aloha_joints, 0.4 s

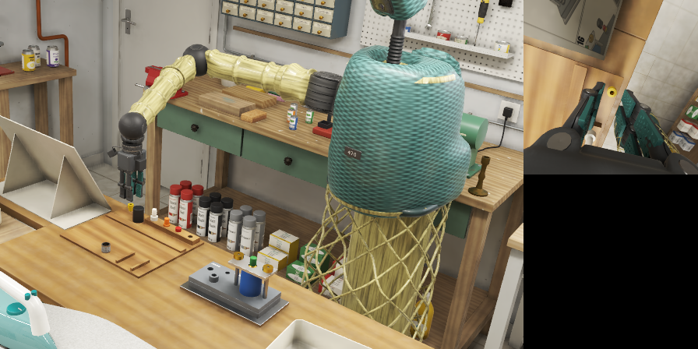R joints 100 81 66 108 -93 -76 -71, 619 -553 78, 0 0 -100, -99 -15 0, 31. Torso joints 693. Camera 1878 1053 1042, -70 -59 -39, -67 74 9
[1.746, 1.411, 1.153, 1.880, -1.623, -1.331, -1.247, 0.28, 0.693]

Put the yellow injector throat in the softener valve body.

[1.741, 1.408, 1.147, 1.877, -1.624, -1.321, -1.247, 0.28, 0.693]
